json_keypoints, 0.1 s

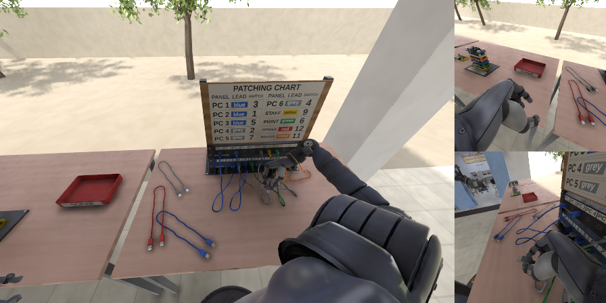R 323 -402 947, -36 60 -72, 86 51 0, 5, tips 15 32 124, 16 59 125, 7 45 63, -10 43 56, -22 42 50. L 446 335 995, 9 -63 -77, -99 -14 0, 17, tips 15 -24 124, 15 -70 125, 7 -43 74, -10 -40 66, -21 -39 60. Base. Head -35 42. Camera 120 -48 1471, 61 -43 -67, -57 -82 0
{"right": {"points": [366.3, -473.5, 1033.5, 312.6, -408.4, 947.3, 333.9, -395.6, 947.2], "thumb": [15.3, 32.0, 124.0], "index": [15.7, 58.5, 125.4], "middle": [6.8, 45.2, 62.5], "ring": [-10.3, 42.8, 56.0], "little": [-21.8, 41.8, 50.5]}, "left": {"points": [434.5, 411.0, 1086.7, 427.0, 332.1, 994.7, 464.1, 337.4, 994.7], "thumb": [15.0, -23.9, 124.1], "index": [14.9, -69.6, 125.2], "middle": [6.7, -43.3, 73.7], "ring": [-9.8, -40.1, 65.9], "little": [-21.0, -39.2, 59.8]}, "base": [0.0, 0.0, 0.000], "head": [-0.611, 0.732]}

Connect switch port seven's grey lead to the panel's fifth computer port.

{"right": {"points": [374.7, -484.6, 1039.1, 332.5, -412.6, 952.3, 350.8, -404.6, 952.3], "thumb": [16.4, 45.0, 119.9], "index": [17.7, 45.4, 120.3], "middle": [6.7, 44.7, 62.7], "ring": [-10.6, 42.7, 55.8], "little": [-21.2, 41.3, 50.8]}, "left": {"points": [433.9, 411.4, 1086.9, 426.5, 332.6, 994.8, 463.3, 337.8, 994.9], "thumb": [15.0, -23.6, 124.2], "index": [15.0, -69.7, 125.2], "middle": [6.6, -43.4, 73.7], "ring": [-9.9, -40.0, 65.9], "little": [-21.1, -39.2, 59.3]}, "head": [-0.609, 0.732]}
